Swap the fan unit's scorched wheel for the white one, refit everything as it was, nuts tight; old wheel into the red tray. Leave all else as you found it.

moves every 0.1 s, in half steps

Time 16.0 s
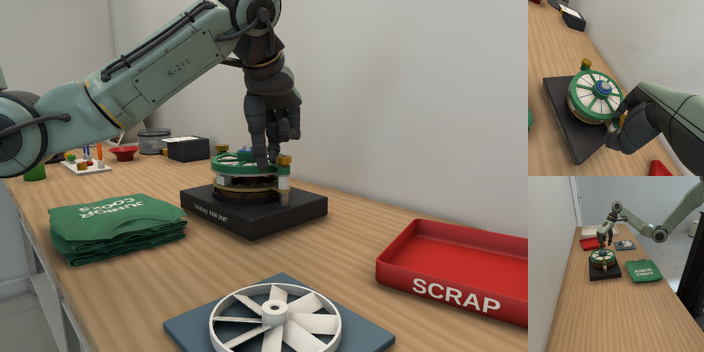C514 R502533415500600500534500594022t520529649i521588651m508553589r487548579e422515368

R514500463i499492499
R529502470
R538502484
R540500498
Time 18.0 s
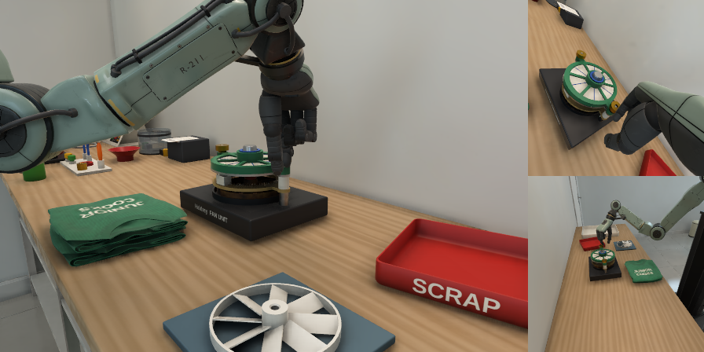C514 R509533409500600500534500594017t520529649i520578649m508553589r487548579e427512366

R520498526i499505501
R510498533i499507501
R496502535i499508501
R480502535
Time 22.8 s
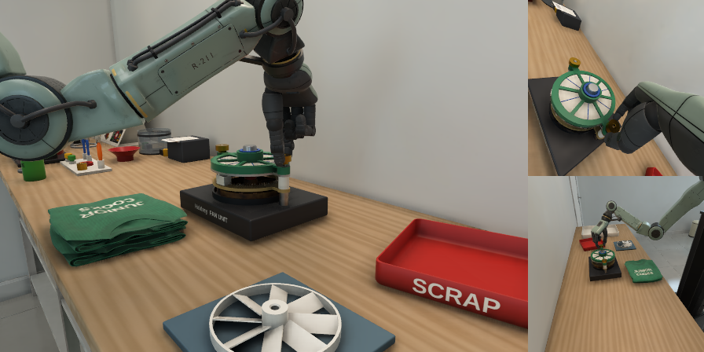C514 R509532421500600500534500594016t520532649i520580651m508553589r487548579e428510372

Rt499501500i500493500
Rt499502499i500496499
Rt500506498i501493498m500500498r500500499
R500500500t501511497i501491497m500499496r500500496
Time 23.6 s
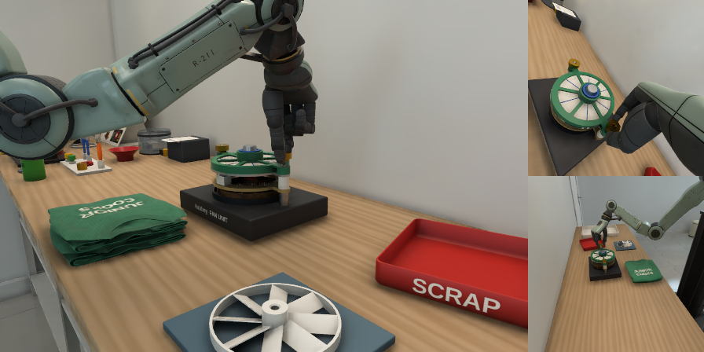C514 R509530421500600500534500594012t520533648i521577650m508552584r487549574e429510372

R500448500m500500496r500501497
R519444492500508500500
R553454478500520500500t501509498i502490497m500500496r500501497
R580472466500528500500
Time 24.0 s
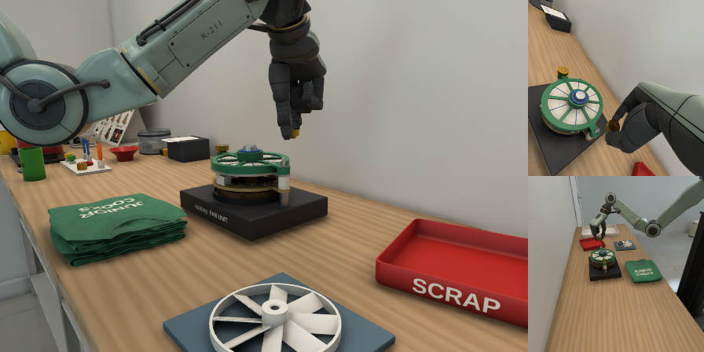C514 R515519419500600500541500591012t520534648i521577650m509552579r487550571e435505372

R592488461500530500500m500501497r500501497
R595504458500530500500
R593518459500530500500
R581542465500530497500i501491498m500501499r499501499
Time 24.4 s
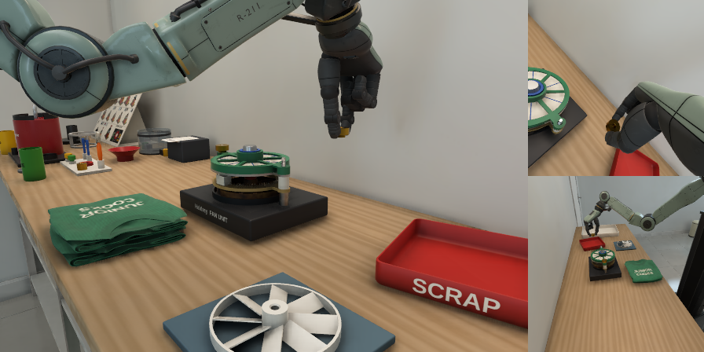C514 R536520411498600500561501579013t520533648i521577650m509553576r487551568e445496370

R562570473500530497500
R538592484500526497500
R518602494500520497500
R504606498500512497500
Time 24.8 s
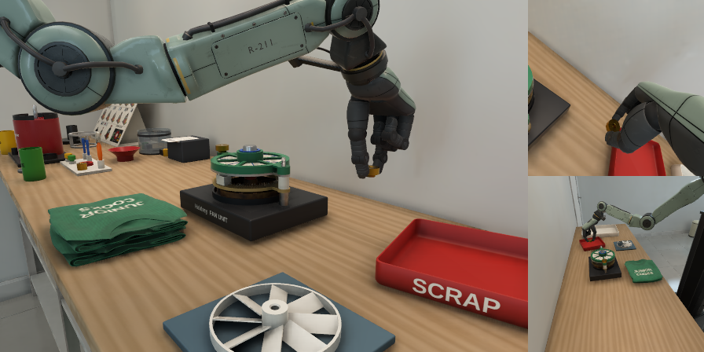C514 R546538407498600500575501566013t520534648i521577650m509554576r486551567e444497369

R499606502
R497594500
R497572500
R497550500
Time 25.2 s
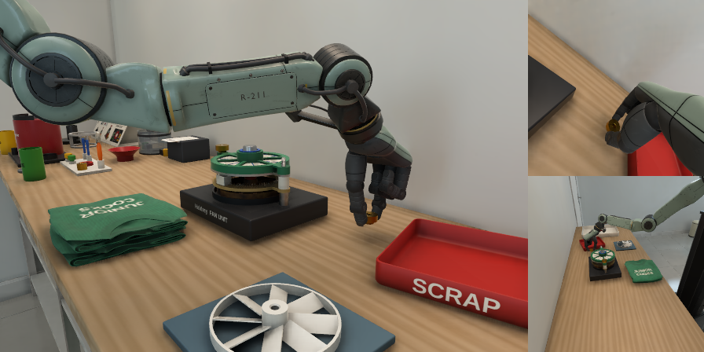C514 R546558407499600500576501565013t520534648i521577650m509554576r486551567e442499369

R499534502
R499520502
R497508500498500499500
hold
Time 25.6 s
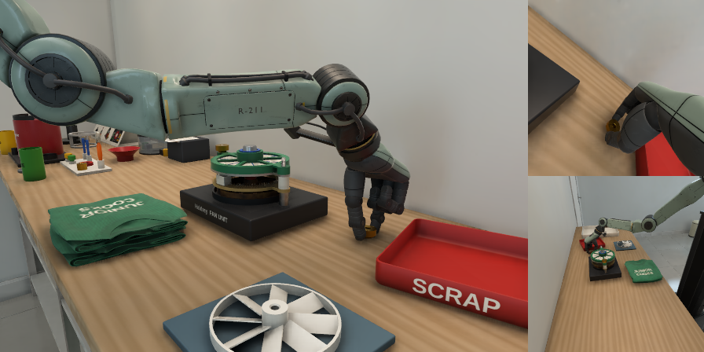C514 R546563407500600500576500565013t520534648i521577650m509554576r486551567e441499369

hold
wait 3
R501502498
hold
hold
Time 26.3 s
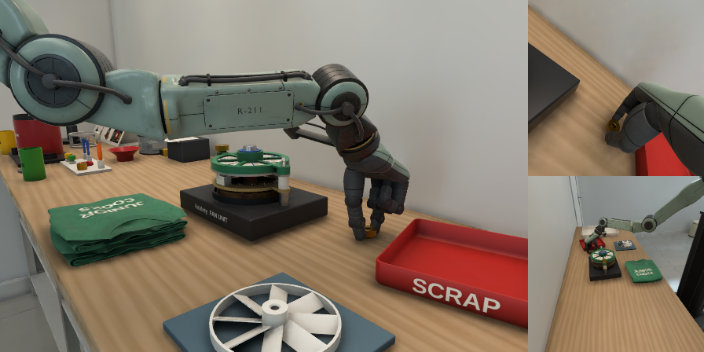C514 R546563407500600500576500565013t520533648i521577650m509554576r486551567e441499369

hold
R500504500t501505499i501495499
Rt500501500i500501500
Rt500499500
R500502500
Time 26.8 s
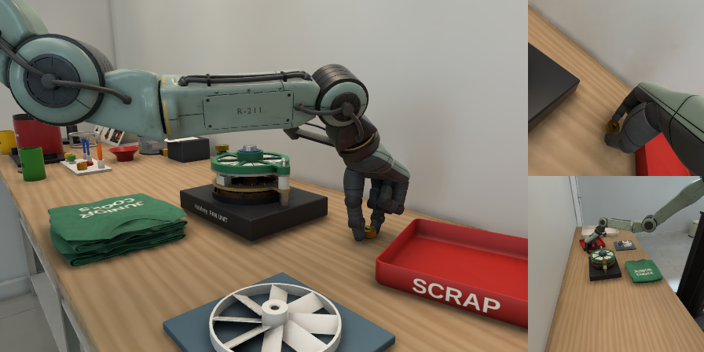C514 R546563407500600500576500565015t520531649i521577650m509554576r486551567e441499369

Rt500499500i500502500
R502498501
R500490500t500496500i499507500m500500501r500500501
R500476500t500493500i498509500m500499506r500498506
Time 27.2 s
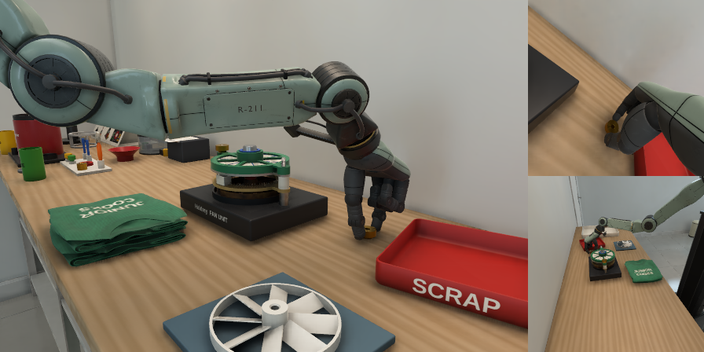C514 R546561407500600500576500565020t520529649i521582650m509554576r486551568e441499369

R499454502t500495500i499507500m500499507r501497508
R499432502i499503500m499500507r501497508
R500416500t500501500m499500507r500499506
R500404500500502500500m500500503r500500504
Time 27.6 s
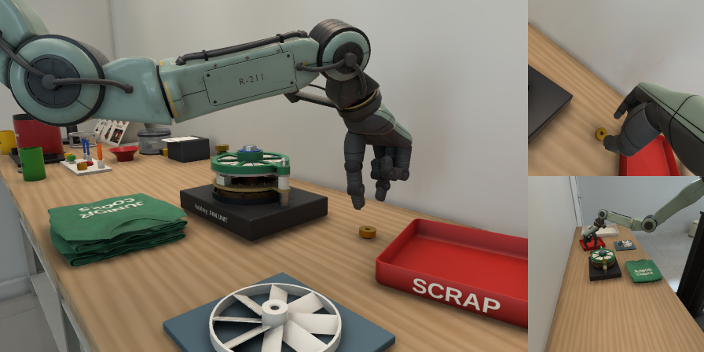C514 R546545407500600500577500564025t520526649i520587650m508553586r486548578e441499369

R498400503500506500500i500499500m500500503
R491400508500512503500m500500502
R475408521500518503500r500500501
R459422536500522500500m500500502
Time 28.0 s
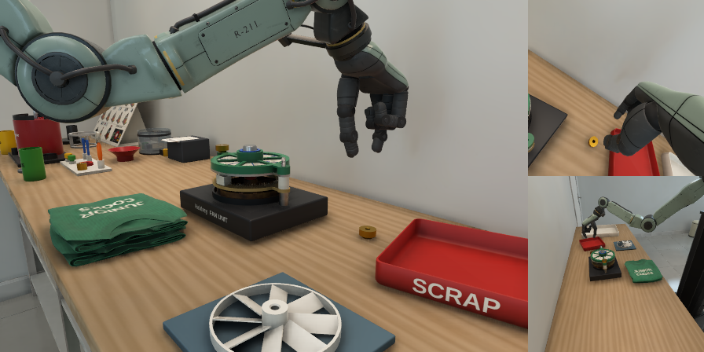C514 R542524410500600500583500556024t520526649i520586650m508553588r487548579e442499372

R440448550500522500500m500500502
R427472560499522502500
R422488563499524502500
R421496565500524503500
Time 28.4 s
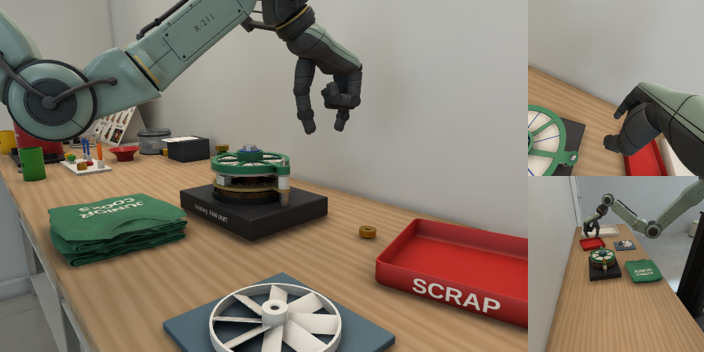C514 R525518422501600500592499540024t520526649i520586650m508553589r487548580e432505379

R421500565500522503500
R421500565499522502500
R420500566499522502500
R421498565499522502500
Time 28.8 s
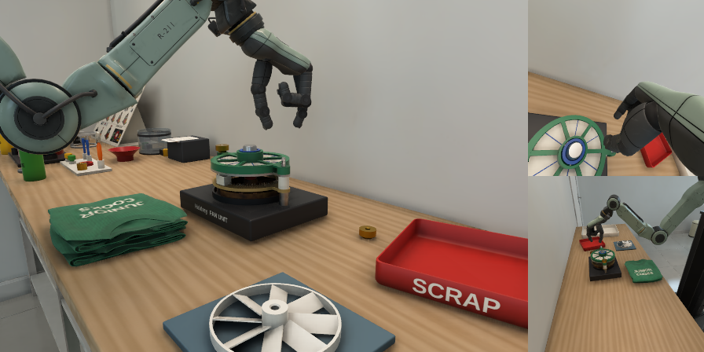C514 R507518436500600500597500523024t520526649i520586650m508553589r487548580e421511387

R421498565499522502500
R421500565499522502500
R421500565500522500500
R424500565502522501500
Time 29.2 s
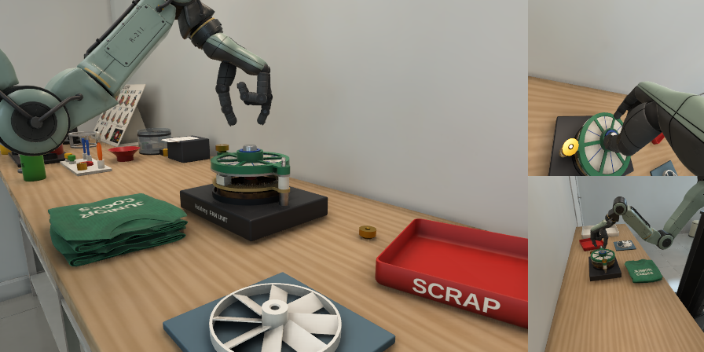C514 R489518450501600500600499506024t520526649i520586650m508553589r487548580e411513395

R426504561500520503500
R434512555499518502500
R458522533499514502500
R483528515499510502500
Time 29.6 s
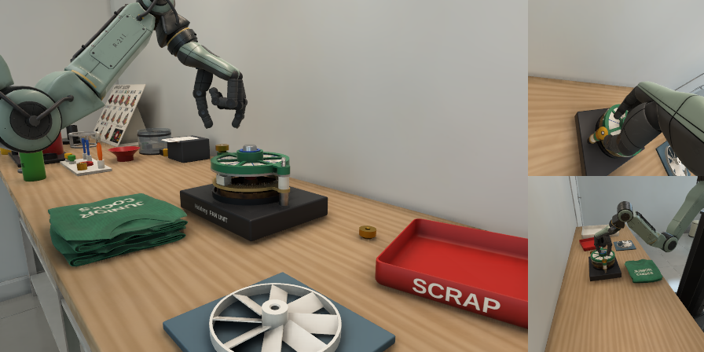C514 R477521459500600500600500493024t520526649i520586650m508553589r487548580e404513401

R498520503
R500506500
hold
hold
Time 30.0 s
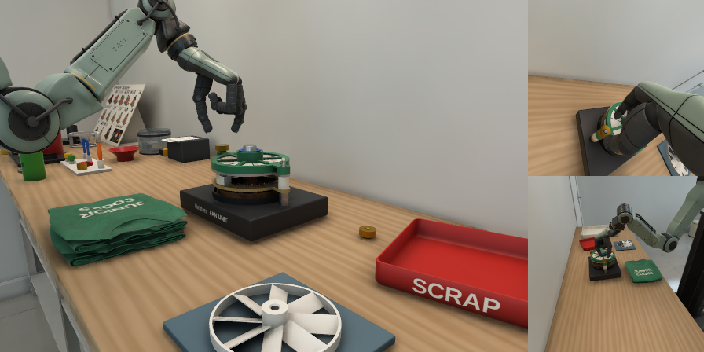C514 R477523459500600500600500492024t520526649i520586650m508553589r487548580e403513401

hold
R501516498
R501534498
R500540497
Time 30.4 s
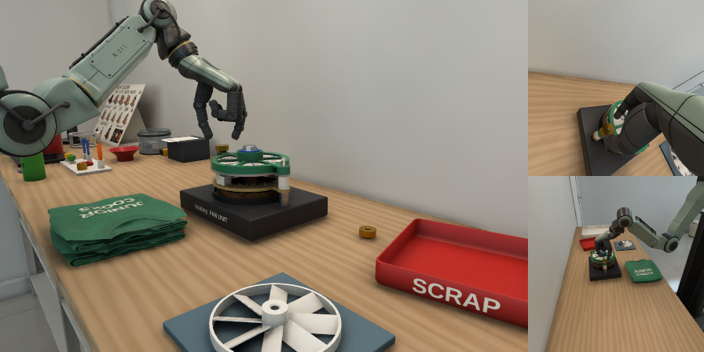C514 R477528459500600499600500492024t520526649i520586650m508553589r487548580e402515399

R500534500
R500528500
R500520500
R500510500
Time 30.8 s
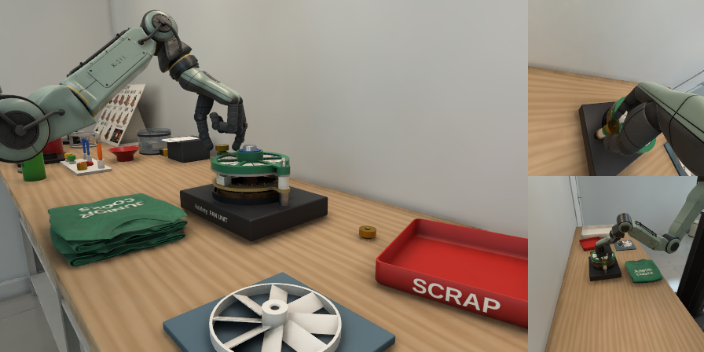C514 R477533459500600499600500492024t520526649i520586650m508553589r487548580e401516397

hold
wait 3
Rt499504500i500496500
Rt499505500i500494500
Rt500505500
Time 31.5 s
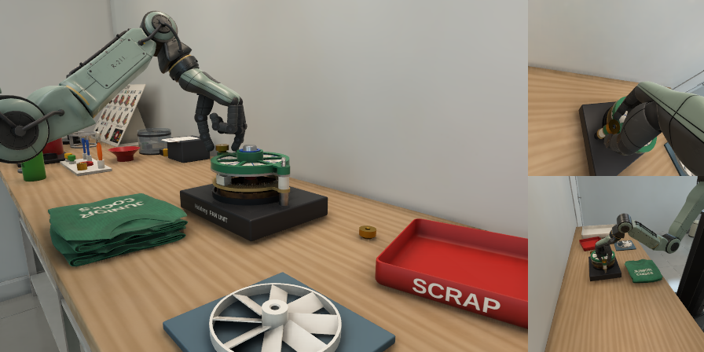C514 R477533459500600500600500492020t519529649i520583650m508553589r487548580e400516397

Rt500505500i501494500
Rt500504500i501494500
Rt500501500i501494500
Rt500501499i500498499
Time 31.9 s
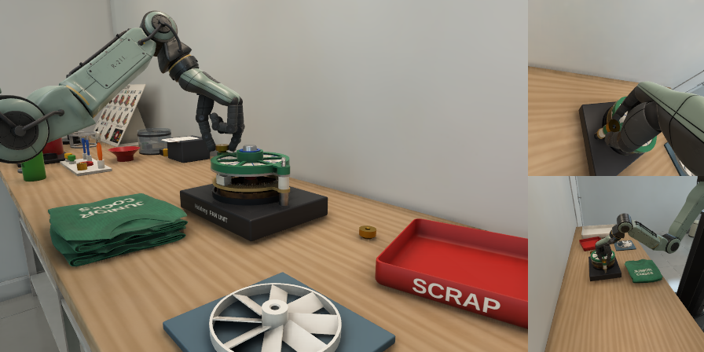C514 R477533459500600500600500492014t519532649i521578650m508553590r487548580e400516397

Rt501508498i501492498m500500499r500500499
Rt501515496i502486496m500500496r500500496
Rt502519495i503483495
R498498499500496500500m500500496r500500496
R500498500500486500500i503483494m500500496r500500497
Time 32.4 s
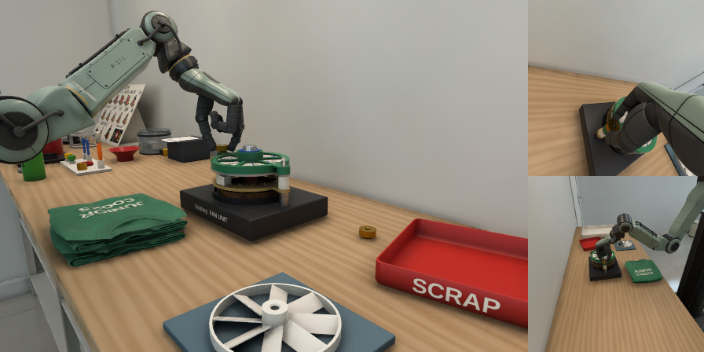C514 R477533459500600500600500494012t520534648i521577650m508553585r487548575e400516397

R500498500501478498500m500500496r500500497
R500498500503474500500m500500496r500501497
R500498500502470501500
R500498500500468500500i502483495m500500496r500501497
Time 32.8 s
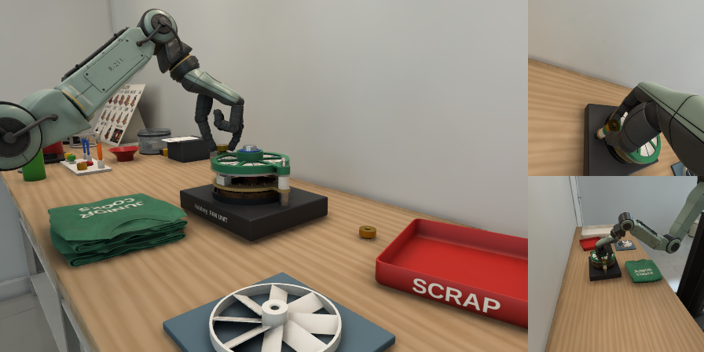C514 R477533459500600500599500516012t520534648i522576650m508553580r487549572e400518393

R500498500500464500500
R500498500500458500500m500500497r500501497
R500498500500454500500m500501497
R500500500500450500500
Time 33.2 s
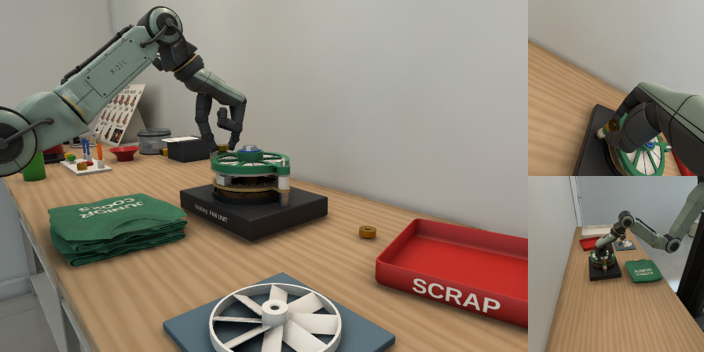C514 R477533459500600499588500547012t520534648i521577650m508554576r487550568e400519389

R498500499502446501500r500502499
R498498499502444501500
R500500500502442501500
R500500500500440500500
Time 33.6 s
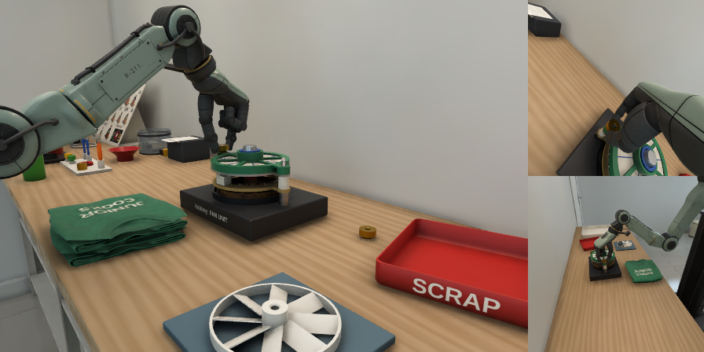C514 R477533459500600500559500581012t520535648i521577650m508554575r487552567e404519385

R498498499500442500500
R500500497502442501500
R501500498502456501500
R500498497500480500500
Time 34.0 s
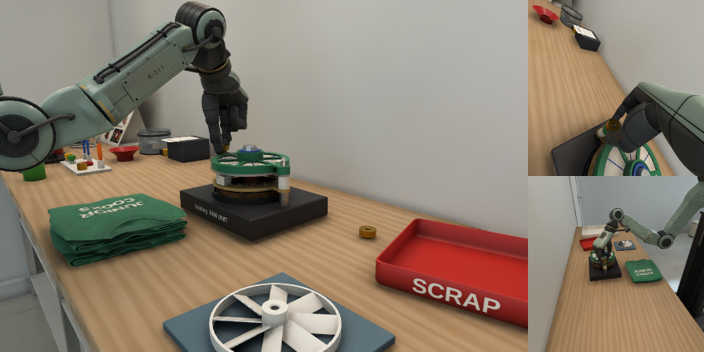C514 R477533459500600500526500597012t520535648i521577650m508554575r487552567e411516385

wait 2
R500500500t501512497i502486496
Rt500504499i500495499
R498500499t500499500i500501500
hold
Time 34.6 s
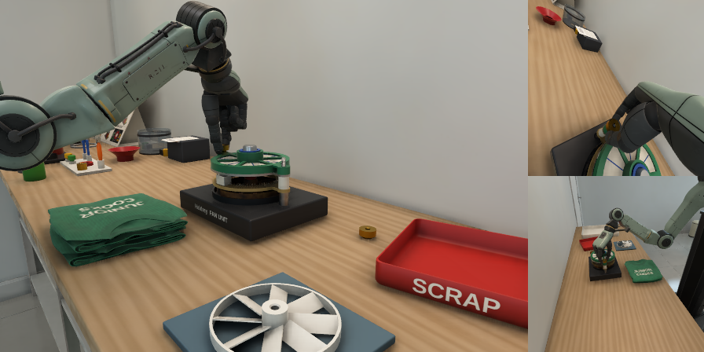C514 R477533459500600500526500597014t520534648i521579650m508554575r487552567e411516385

R500498500t500499500i500501500
R497498498t500499500
R483498489t500497500i500502500
R468500480i500503499
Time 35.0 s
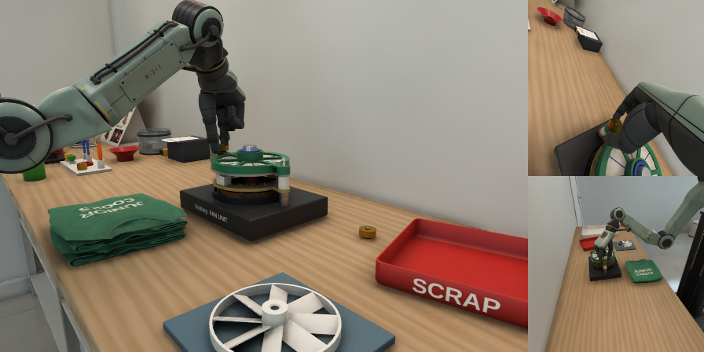C514 R475533457500600500526499597019t520532648i520585651m508554575r487552567e410517385

R464502474
R472502471
R489500466i500493499
R504500465i500493499
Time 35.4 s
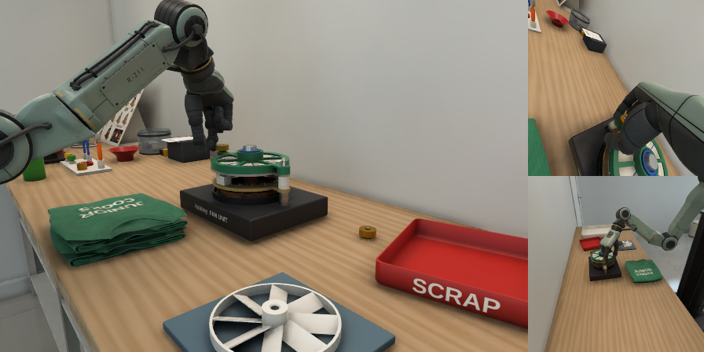C514 R470533451500600501525499597020t520530648i521584650m508554575r487552567e406520381

R519500469
R530500475i499497500
R536502487i499500500
R538502500i499502501
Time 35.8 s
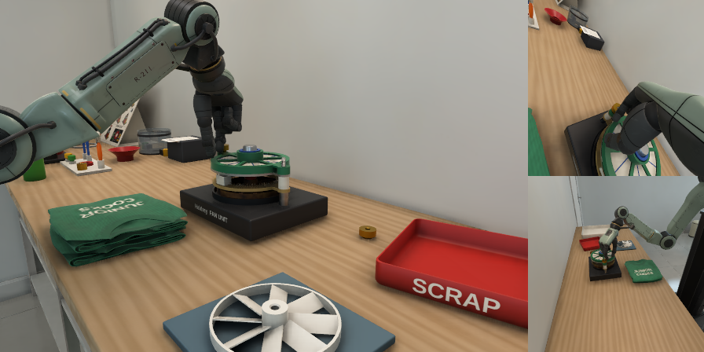C514 R476533447500600500525500597017t520530648i521577649m508554575r487552567e408519379

R533500513i499504501
R524500524i499505501
R511500531i499505501
R497500533i500506501
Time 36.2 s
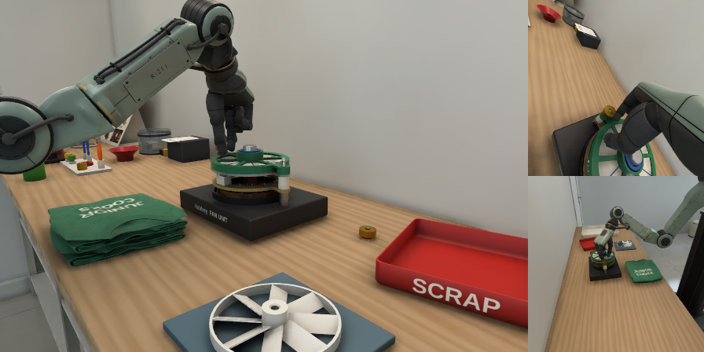C514 R481533452500600500526500597018t520530648i520581650m508554575r487552567e413517382

R482502532i500506501
R469500526
R462500513
R460500499i501496499
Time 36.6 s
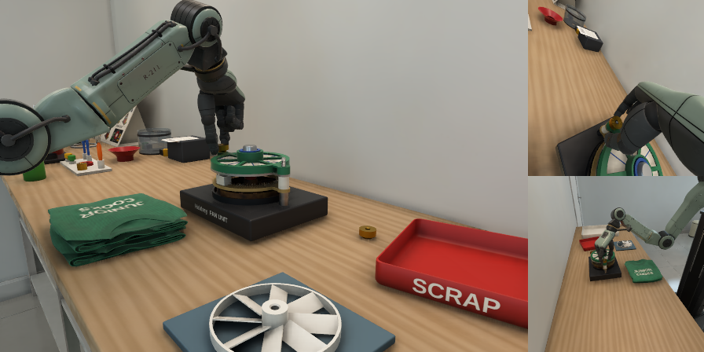C514 R474533457500600500526500597023t520530648i520590651m508554575r487552567e410517384

R468500485i501494499
R477500474i501493499
R488502467i501491499
R501502463i501490498
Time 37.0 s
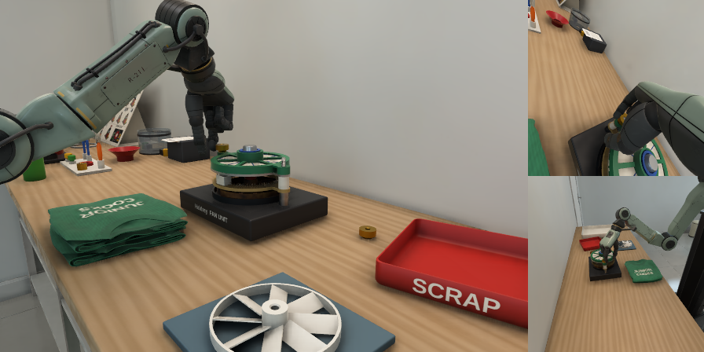C514 R470533451500600500525500597020t520530648i521584650m508554575r487552567e406520381

R517500465i500492499
R530500475
R536500487
R534500502i499502500
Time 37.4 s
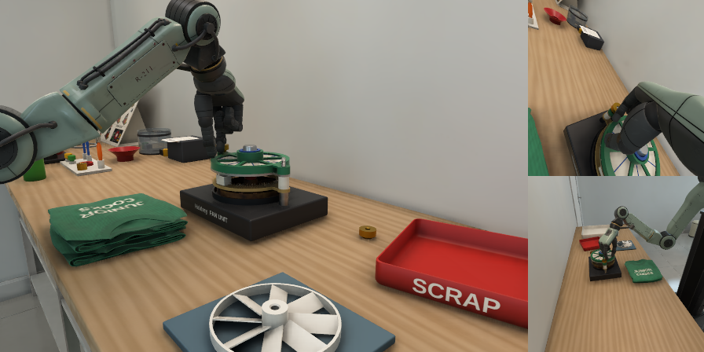C514 R476533447500600500526500597016t520530648i521577649m508554575r487552567e408519379

R529500512i499503500
R523500523500500500500i499505501
R511500531i499506501
R498500534i499506501
